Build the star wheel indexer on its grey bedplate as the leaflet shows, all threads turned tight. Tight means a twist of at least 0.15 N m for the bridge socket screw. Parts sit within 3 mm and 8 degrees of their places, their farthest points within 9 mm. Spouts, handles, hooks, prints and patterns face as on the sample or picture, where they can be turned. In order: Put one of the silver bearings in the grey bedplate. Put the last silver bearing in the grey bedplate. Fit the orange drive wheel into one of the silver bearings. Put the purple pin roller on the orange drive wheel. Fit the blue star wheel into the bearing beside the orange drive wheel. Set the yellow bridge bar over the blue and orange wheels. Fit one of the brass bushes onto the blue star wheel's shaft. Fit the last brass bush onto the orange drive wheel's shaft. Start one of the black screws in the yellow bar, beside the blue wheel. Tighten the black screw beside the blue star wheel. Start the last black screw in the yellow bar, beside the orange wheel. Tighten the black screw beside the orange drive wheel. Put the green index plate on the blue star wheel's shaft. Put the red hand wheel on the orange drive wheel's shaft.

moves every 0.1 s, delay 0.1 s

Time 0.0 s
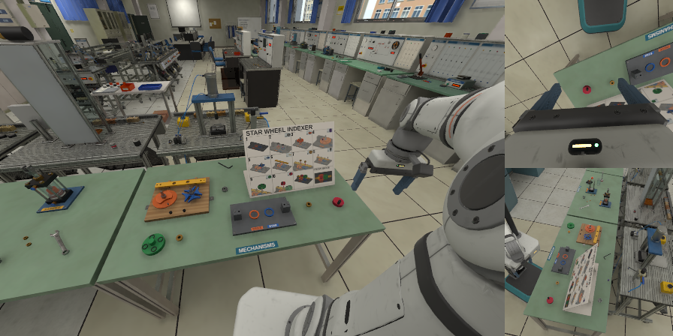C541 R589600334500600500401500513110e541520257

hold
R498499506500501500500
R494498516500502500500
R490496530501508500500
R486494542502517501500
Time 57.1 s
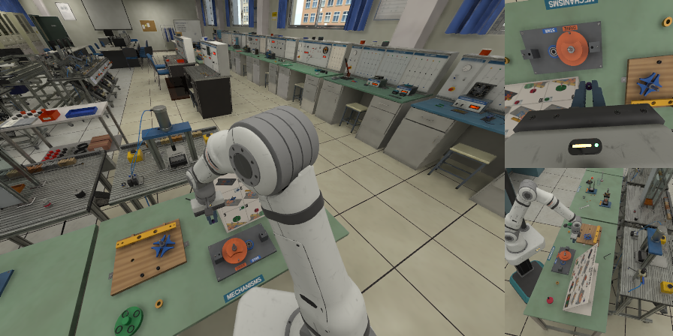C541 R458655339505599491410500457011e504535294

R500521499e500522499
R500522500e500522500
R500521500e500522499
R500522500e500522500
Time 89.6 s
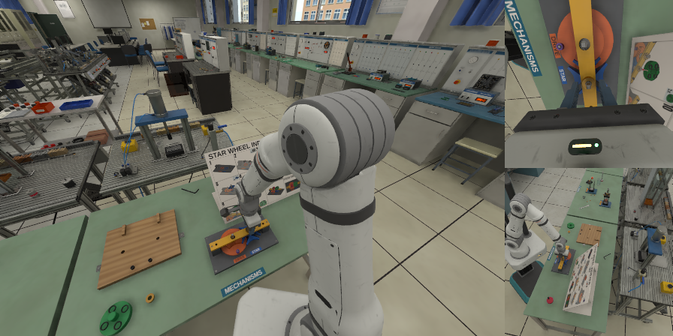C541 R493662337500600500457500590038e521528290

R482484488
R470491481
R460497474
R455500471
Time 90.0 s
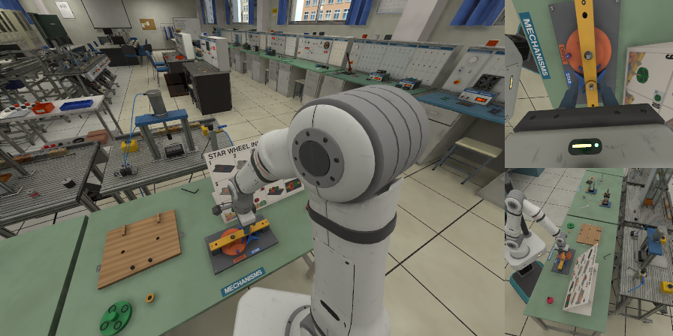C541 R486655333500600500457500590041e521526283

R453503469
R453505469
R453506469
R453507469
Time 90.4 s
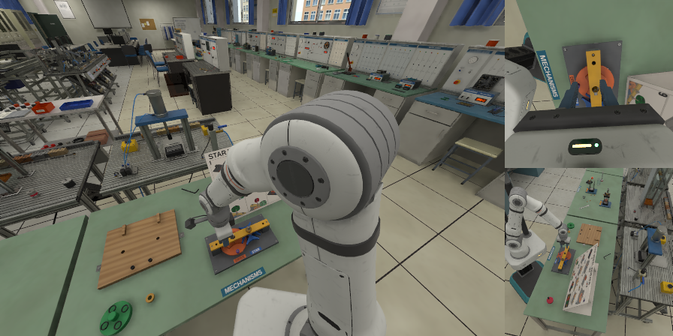C541 R468656321500600500457500590041e514527279

R453507470
R454507470
R453506469
R453506469
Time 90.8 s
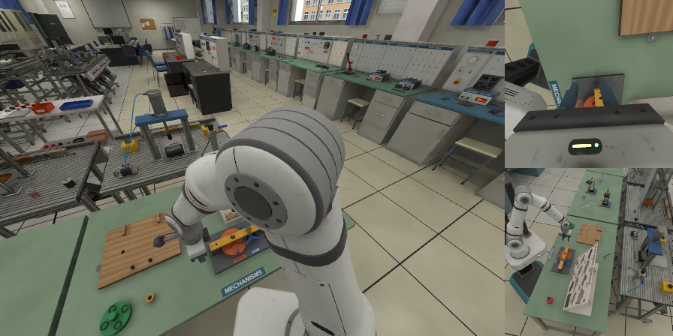C541 R450659308500600500457500590041e503530277

R453507469
R453507470
R454510470
R455513470
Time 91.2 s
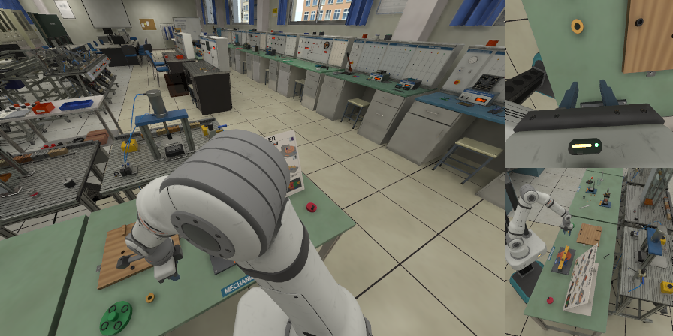C541 R431661295500600500457500590041e491535274

R459519473
R465524477
R478525486
R489521493
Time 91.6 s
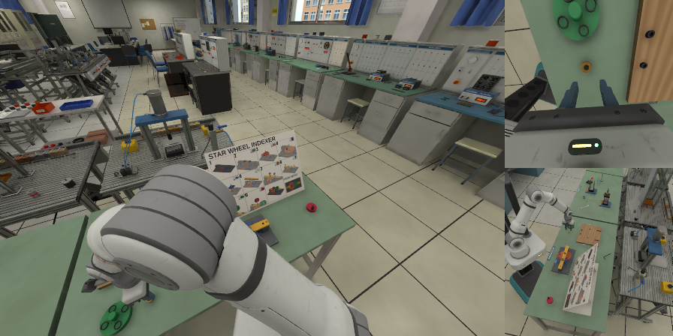C541 R414668284500600500457500590041e478543270

R497512498
hold
hold
hold
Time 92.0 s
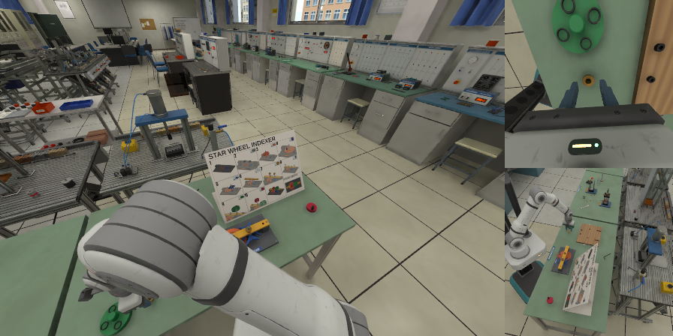C541 R412674282500600500457500590041e473547270

R500507500
R500513499
R500515499
R500511500
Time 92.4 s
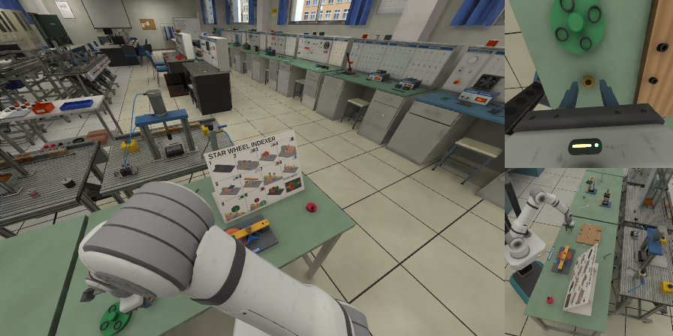C541 R411677282500600500457500590041e472548270

R501506500
hold
hold
R500500500500500500460
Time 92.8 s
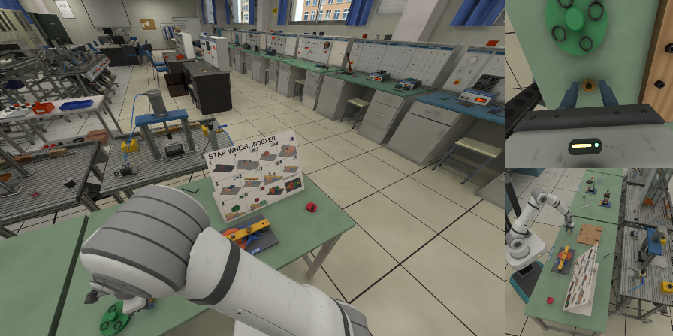C541 R412680282500600500457500590041e470550271

R500500500
hold
hold
hold
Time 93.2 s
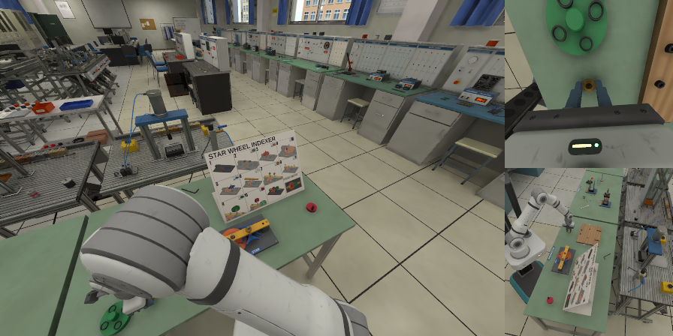C541 R412680282500600500457500590025e470550271

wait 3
R500491500
R502482502
R512476509
R524478517
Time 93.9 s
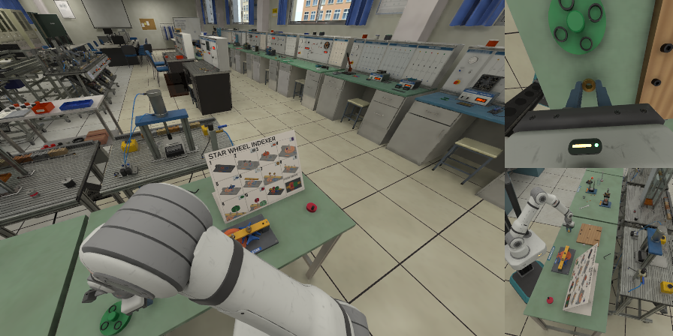C541 R412676282500600500457500590025e472548270

R535480525
R542482530
R546485533
R547487533
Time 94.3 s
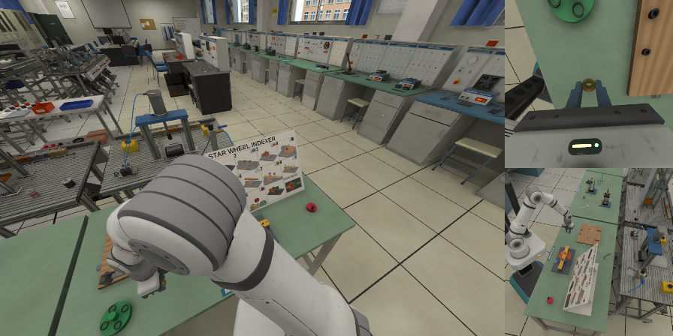C541 R424668291499600499457500590025e484540274

R547488533
R547488533
R548488534
R548488534
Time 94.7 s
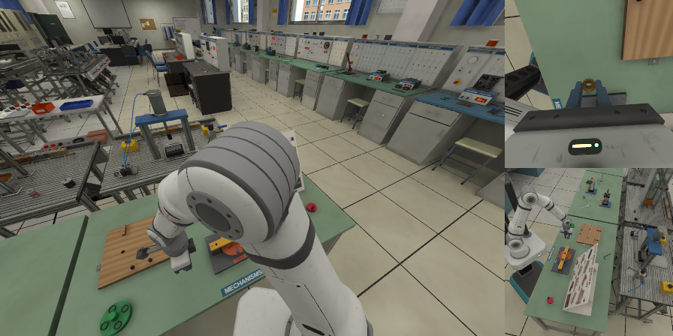C541 R443663305499600499457500590025e497533278

R547488534
R547489533
R546490533
R543491531
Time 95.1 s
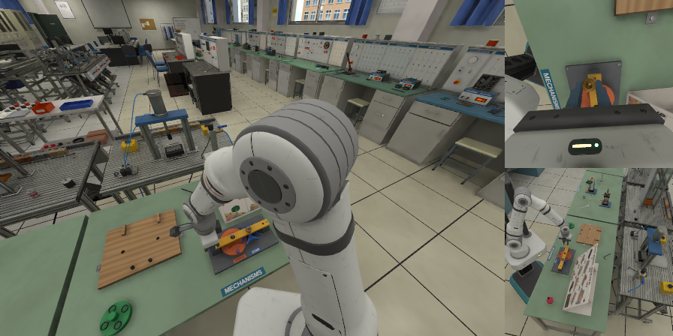C541 R462658319499600499457500590025e509529281

R534495525
R523499517
R511501509
hold
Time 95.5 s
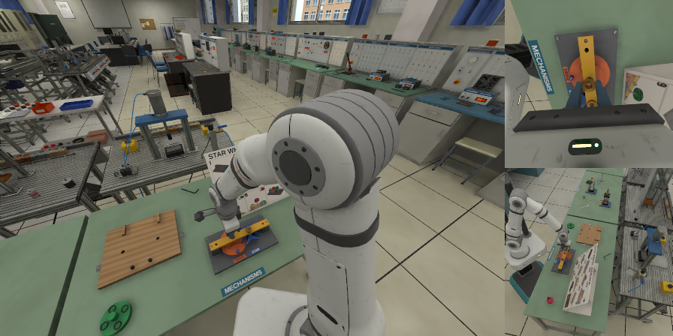C541 R476656329499600499457500590025e516527283

R500500501
hold
R500500500
R500501499
R500503498
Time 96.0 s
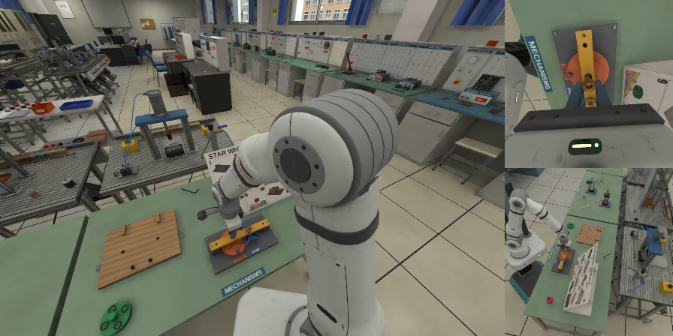C541 R477657330500600499457500590025e517527283

R500507499
R500512500
R500515500
R500515500
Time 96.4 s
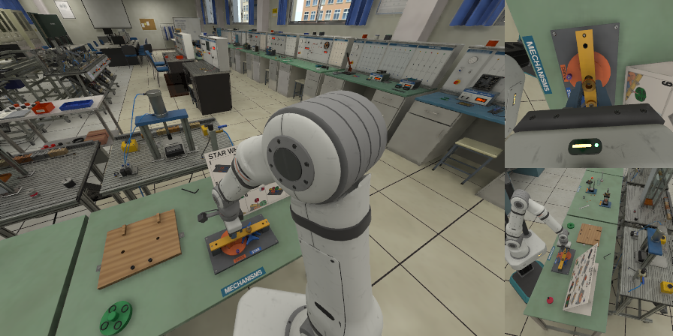C541 R477660329500600499457500590025e515528285

R500512499
R500508500
R500504500
hold
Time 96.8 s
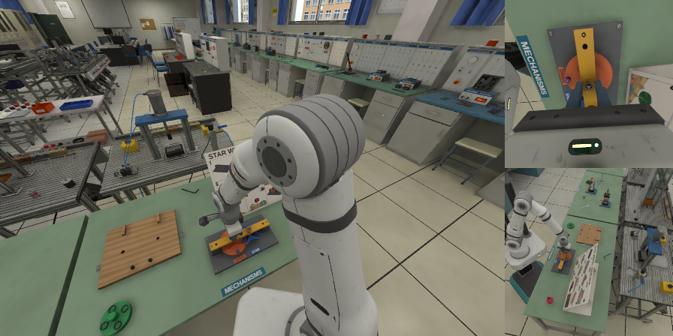C541 R477664329500600499457500590025e513530288

hold
R500506500
R500511500
R500514500
R500515500
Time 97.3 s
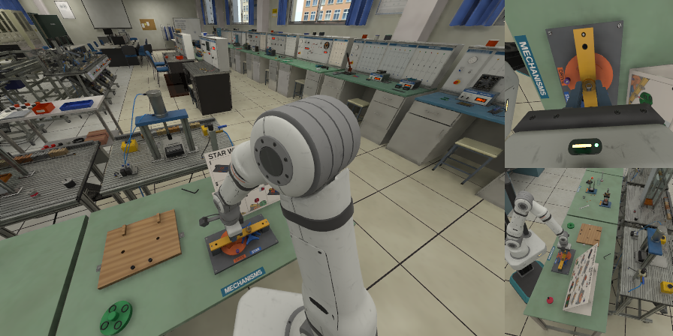C541 R477666330500600500457500590025e512530289

R500514500
hold
R500513500500500499500
R500513500
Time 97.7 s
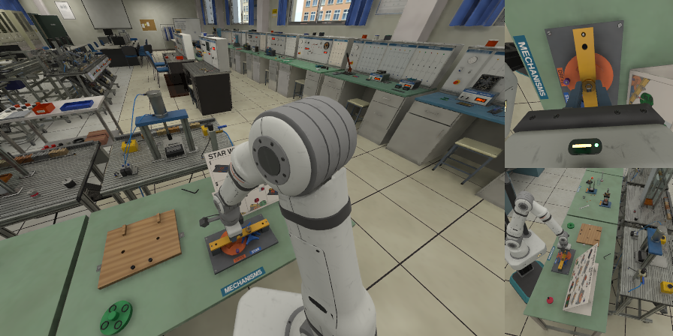C541 R477666330499600500457500590025e511531290

hold
R500512500
R500507500
R500502500500500500513
R500500500
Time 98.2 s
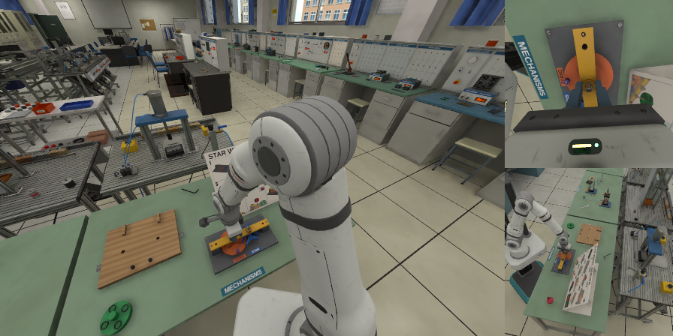C541 R477666330500600500457500590025e511531290

hold
hold
hold
hold
R500490500
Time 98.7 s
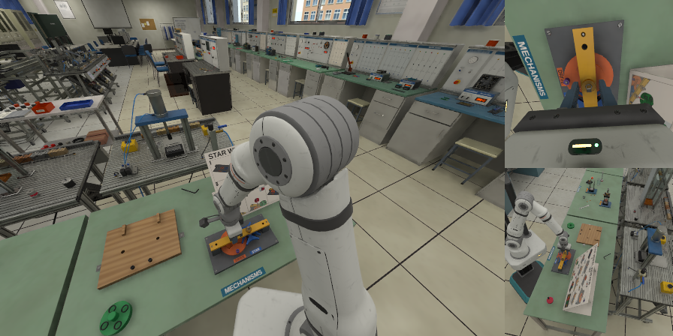C541 R477666329500600500457500590038e512531289

R500480500500500500489
R497477499
R492482498499499500500
R479492495499495500500
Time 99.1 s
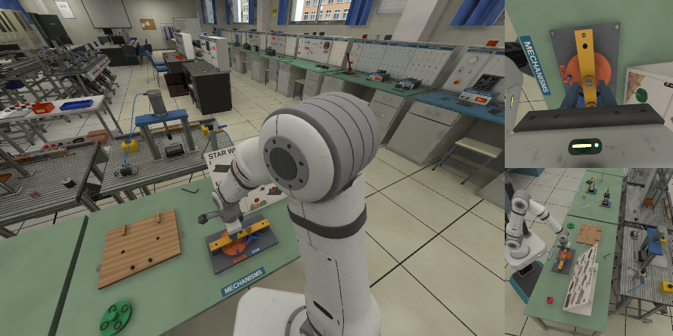C541 R477660329500600500457499590038e514528285

R466500492500490500500
R455505489500480500500
R450507489500471500500
R452508489500466500500
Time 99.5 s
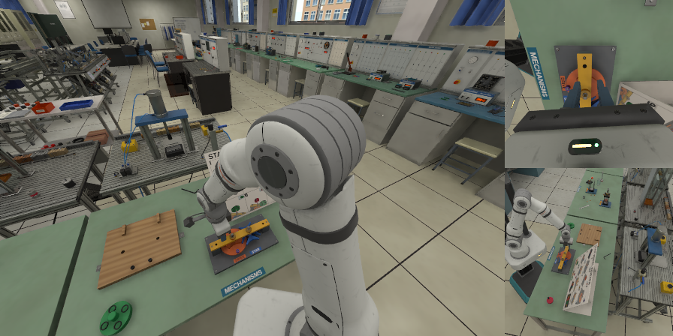C541 R465658326500600500444500583027e509530284

R456508489500464500500
R457507490500464501500
R457507490500464501500
R457507490500464501500
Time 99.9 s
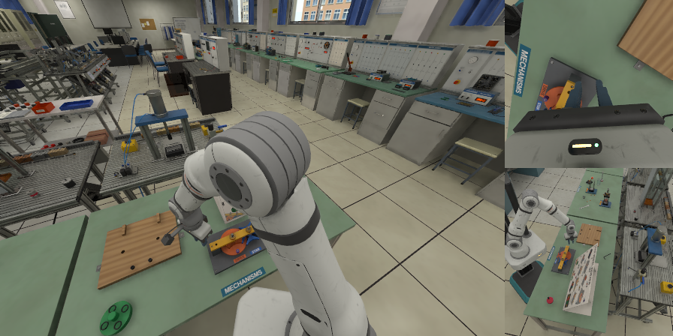C541 R446662322501600500411500546027e498535285

R458508490500464500500
R458508490500464500500
R457508490500464500500
R456508489500464500500
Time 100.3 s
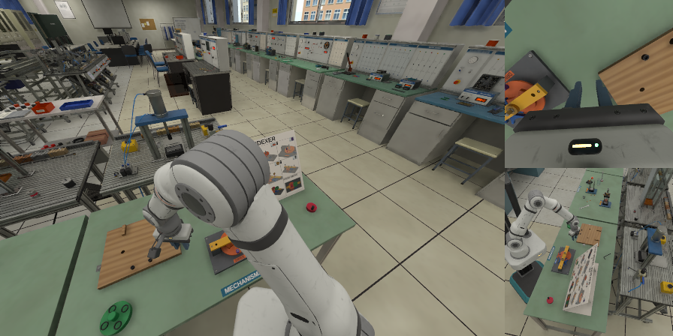C541 R429665317501600500400501497027e487541285

R454508489500465501500
R452510489500470501500
R452511489500478500500
R461511490500488500500
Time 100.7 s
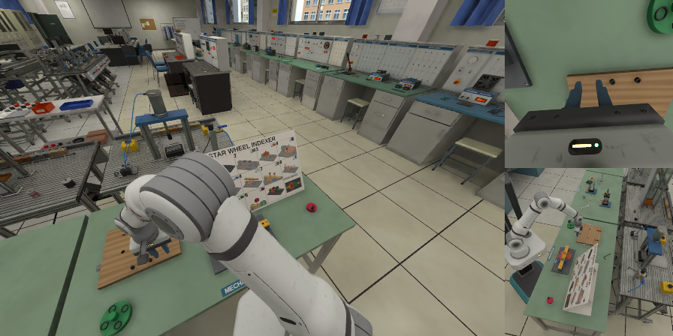C541 R410668313500600500413500451027e475549284

R473510493
R488506497500499501500
R496502499
hold
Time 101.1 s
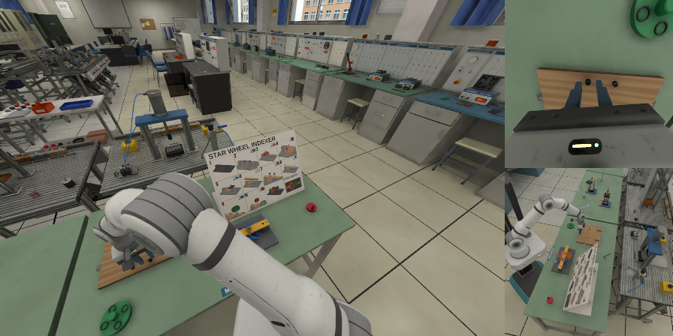C541 R398672309500600500419500442027e468557284

hold
hold
hold
R501503502
R501506504
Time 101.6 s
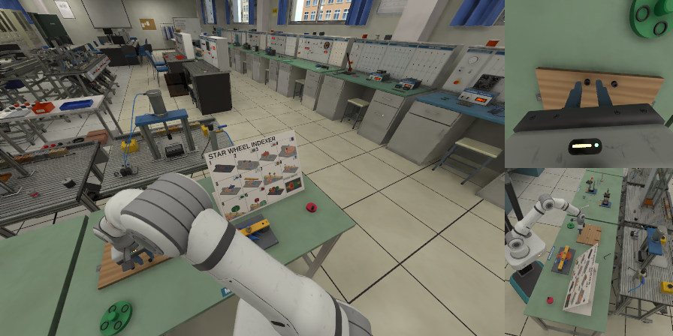C541 R398672309500600500419500442027e468557284

R501508504
R500508502
R500509501
R500510500
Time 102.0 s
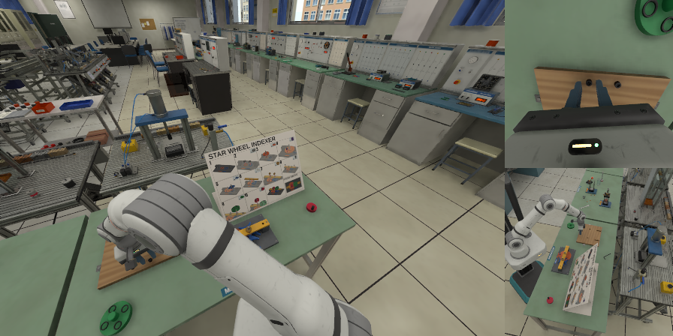C541 R398675311500600500419500442027e467558285

R500507500
hold
hold
R500499500500500500473
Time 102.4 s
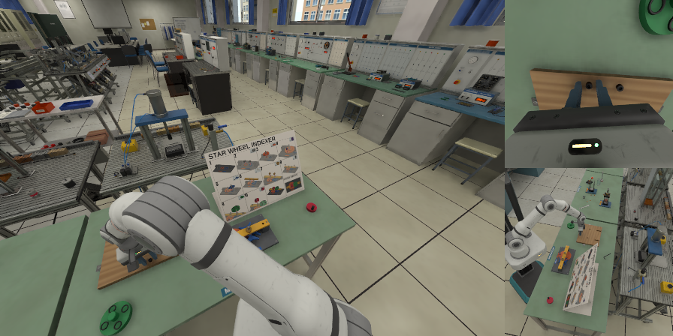C541 R398678311500600500419500442027e466560285

hold
R500500500
hold
hold
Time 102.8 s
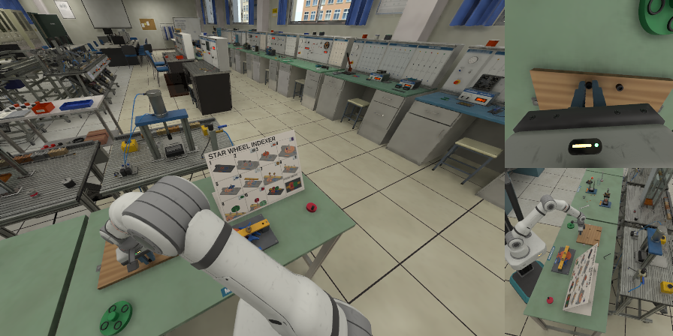C541 R398678311500600500419500442012e466560285

hold
hold
hold
R500491500
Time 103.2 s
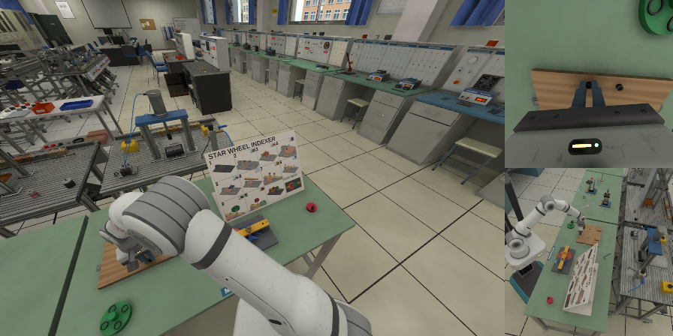C541 R398678311500600500419500442011e466560285

R501481500
R504474501
R511476503500498500500
R526479508500493500500
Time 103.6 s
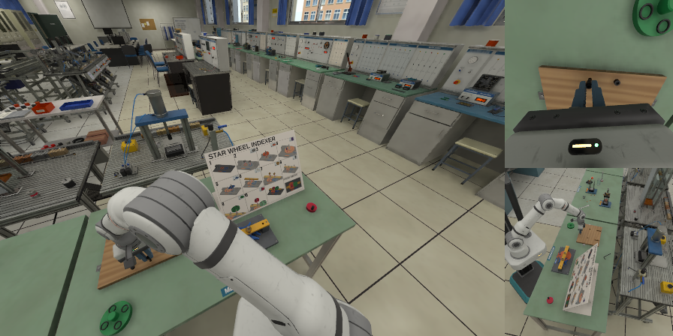C541 R399670311500600500419500442010e468556284

R540482512500488500500
R549485515500480499500
R550488515500473499500
R548491513500468499500
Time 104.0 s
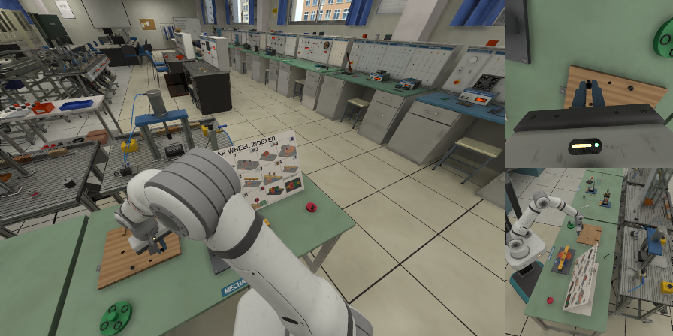C541 R415663316500600500433500426010e479547285

R544493512500466500500
R541494512500465499500
R540494512500464499500
R540493512500464499500
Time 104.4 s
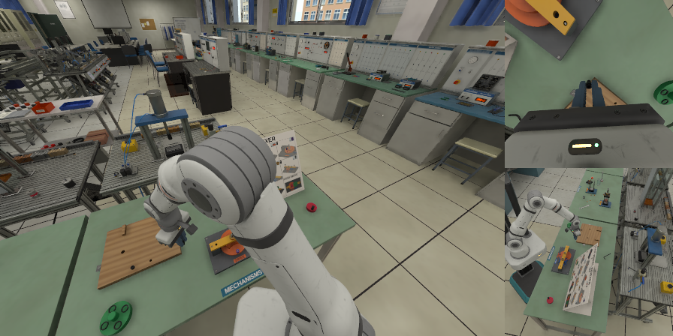C541 R433660321500600500475500403010e490539286

R540493511500465500500
R540494511501465500500
R541494511501465500500
R541494511500465499500
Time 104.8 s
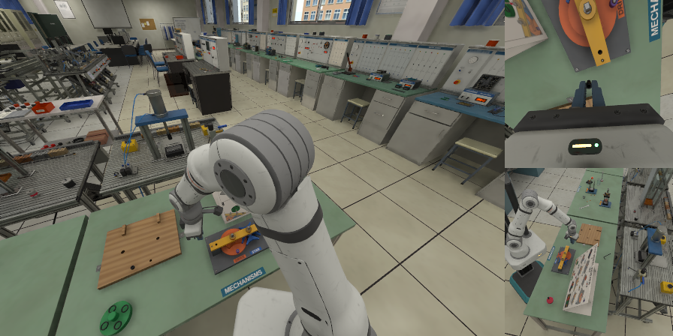C541 R450658326499600500524500403010e500534286

R540494512500465499500
R540494512500464499500
R540494512501464500500
R540494511500465500500
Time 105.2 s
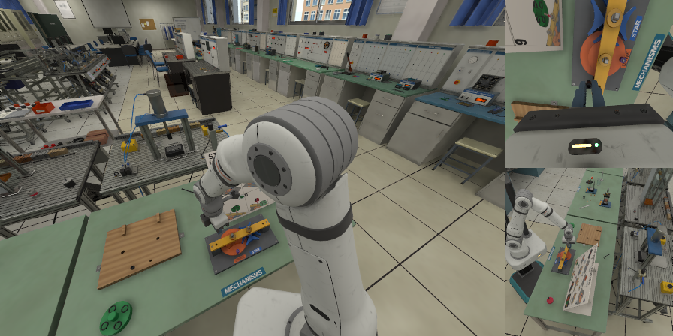C541 R466655331500600500568500426010e510530285

R540494511500465499500
R541494512500465499500
R543494512501465499500
R547495513500466500500
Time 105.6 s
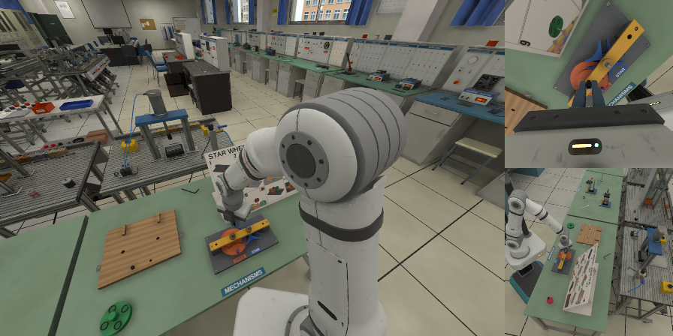C541 R482653336500600499594500467010e519527284

R550498514500469500500
R550506515500477499500
R545513513501484499500
R531518509
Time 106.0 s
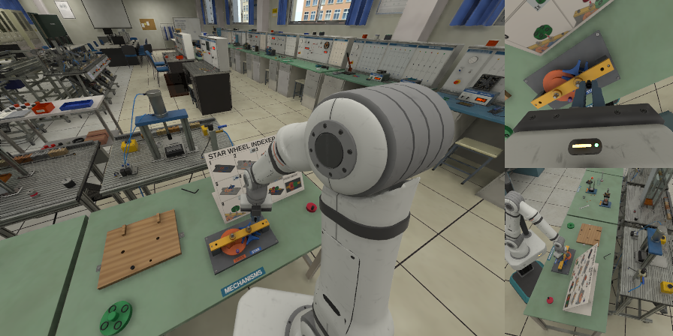C541 R502654342500600499600500504010e526526285

R516519504500497500500
R505513502500499499500
hold
hold
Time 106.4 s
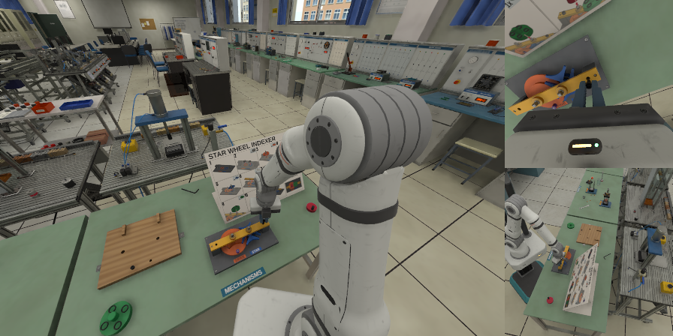C541 R508660344500600500600500509010e528528290

hold
R499501501
R498502501
R498502501
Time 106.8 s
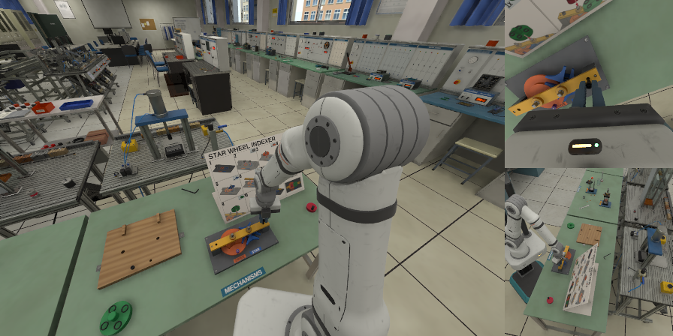C541 R508660344500600500600500509010e527528291

R499502500
R500505500
R500508500
R500510500
